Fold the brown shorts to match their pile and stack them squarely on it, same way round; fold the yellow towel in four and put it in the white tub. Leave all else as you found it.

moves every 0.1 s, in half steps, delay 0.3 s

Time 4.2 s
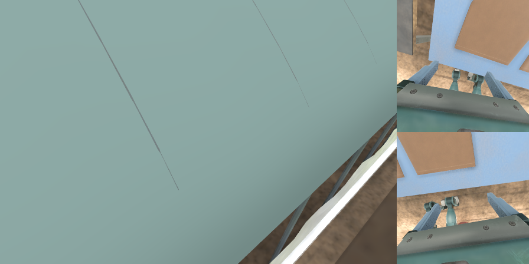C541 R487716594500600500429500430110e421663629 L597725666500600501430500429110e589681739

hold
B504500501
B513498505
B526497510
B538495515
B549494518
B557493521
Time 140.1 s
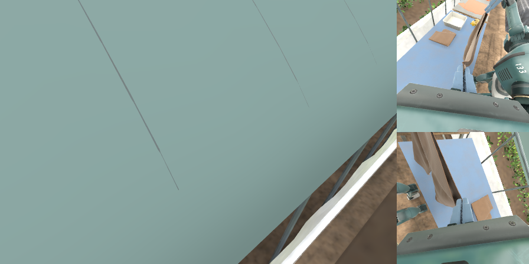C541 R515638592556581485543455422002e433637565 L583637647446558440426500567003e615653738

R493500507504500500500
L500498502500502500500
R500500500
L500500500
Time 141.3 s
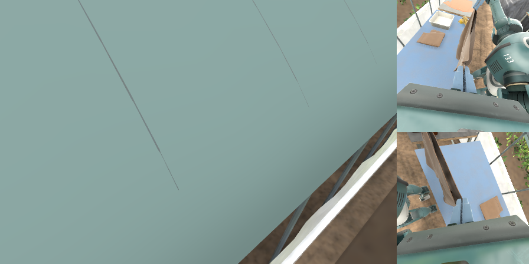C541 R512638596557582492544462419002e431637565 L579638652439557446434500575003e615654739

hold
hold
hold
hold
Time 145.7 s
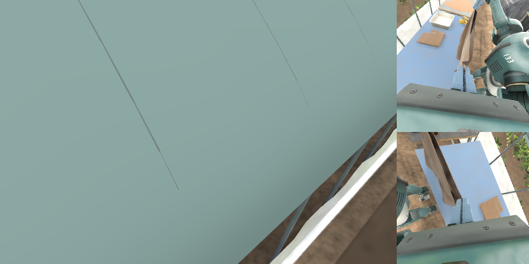C541 R512638596557582492544462419002e431637565 L579638652439557446434500575003e615654739

hold
hold
hold
hold
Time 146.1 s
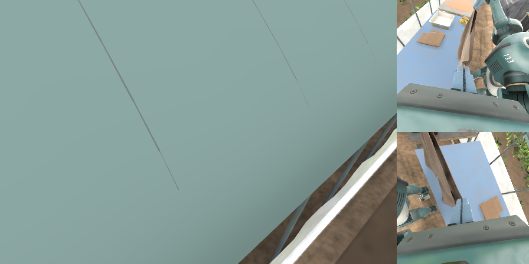C541 R512638596557582492544462419002e431637565 L579638652439557446434500575003e615654739

R505498511502498500500 L506500513
R511496525506496499500e510488503 L513500527
R519492542510496499500e518482502 L521502542
R526492551512496497500e526480499 L524504551
R527492555516494496500e530482498 L527506557
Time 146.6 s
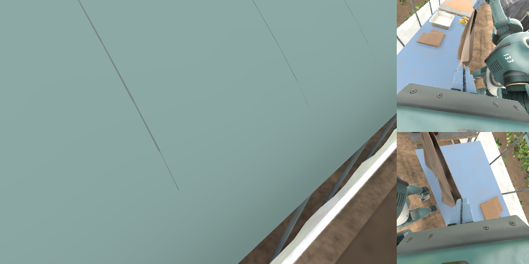C541 R513638597557582493545463419002e433636565 L580638653439557446434500575003e614655741

R525494555518492496500 L525510555
R520496546520492496500 L520518546
R514502535522492497500 L512526533
R502518516514494498500 L501540512
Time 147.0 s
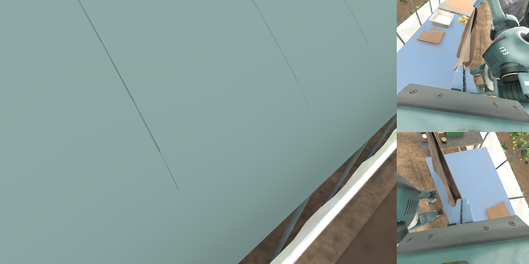C541 R518637608558581503547470417002e439633565 L585639664439557445433500575003e609658750

R492534497 L491552495
R484544484498500500500 L484556486
R479546476496502502500 L481554478502498498500
R474538465493502505500 L478540466
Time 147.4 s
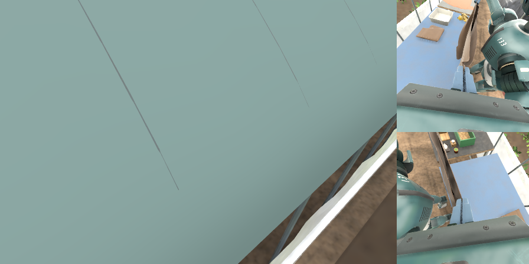C541 R520639614559579515550478416002e438636564 L587646669438557446434500575003e605661756

R470528453491502505500 L474528455500496500500
R470522447491504505500e455524509 L472520447
R471522445491504505500e457524511 L474518447500496500500
R475524445491502505500e463526510 L477518446
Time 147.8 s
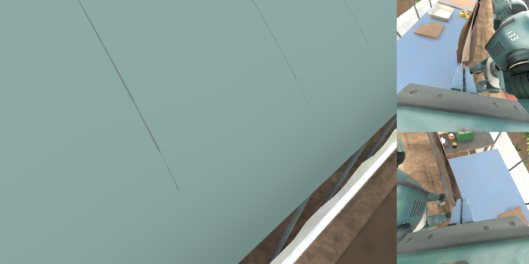C541 R515648608558581511550476417002e430643564 L582656664439558445433500574003e604662756

R481526446489502505500e469526508 L483522446500496500500
R492530449489504505500e481518506 L492526447500496500500
R503536453489504505500e490514503 L502532449500494500500
R515542460487504506500 L515536456500486500500
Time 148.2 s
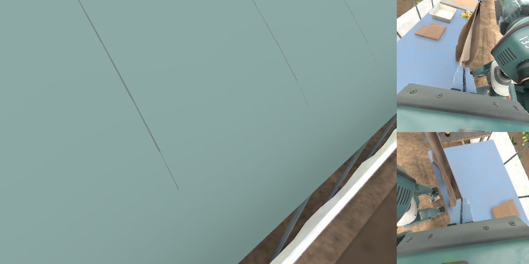C541 R510653596555583505549472418002e422648566 L577660652441558444431500573003e609660750

R526544463486504504500 L524538461500478498500
R530542466486502504500 L528538464502478498500
R530542466488502501500 L530538464502480498500
R530544466488502501500 L530538464502482500500
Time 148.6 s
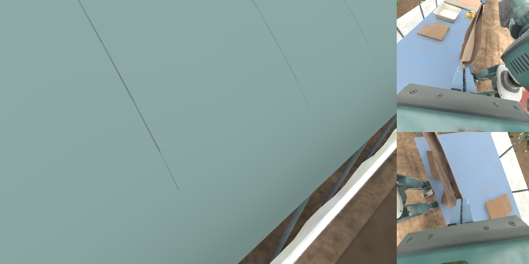C541 R511661587552585496548466419002e422651565 L578667642445558440426499567003e612661745

R528542466490502501500 L530538466502484500500e503498492
R530540466490502501500 L530538468500486498500
R530542466490502503500 L532536468500486498500
R532542466492502503500 L532538468502486500500
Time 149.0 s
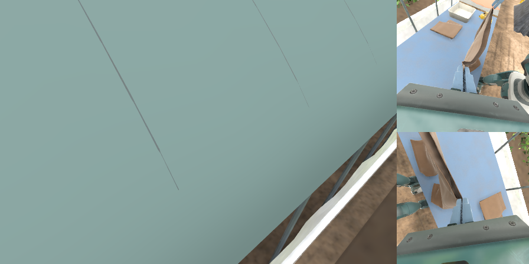C541 R518671579550586487548460422002e425654563 L584676634454559434417499556003e613661743

R532542466492502501500 L530538468502486500500
R530540464492502501500 L530538468502486498500
R530540466492502501500e515508492 L530536468500488498500
R530542466492502501500 L530538468500488500500
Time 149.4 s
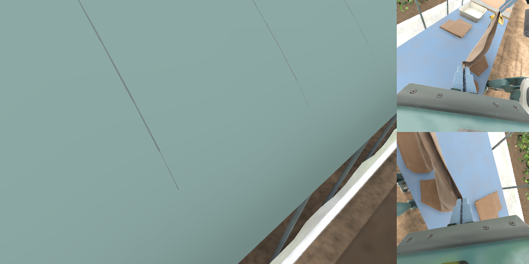C541 R525680572548586482548457424002e430657561 L591684627461560430412499548003e615662739

R530540468492502501500 L530538468500488500500
R530540466494502501500 L532536468502488498500
R530542466494502501500 L533536470502490498500
R530542466492500501500 L531536470500490500500
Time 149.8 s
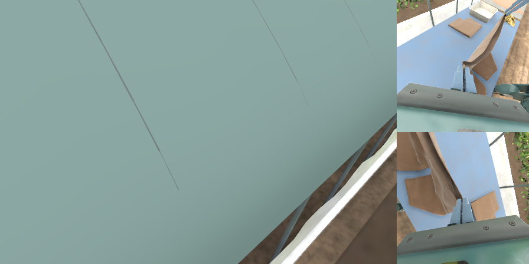C541 R531689565547585476547453426002e435659559 L597692620468560427408499540003e617663734

R530540466492500501500 L531536470500488500500
R529536470494502501500 L529534474502490500500
R523532475494502501500 L525528477502492498500
R518524480 L518522482500494498500
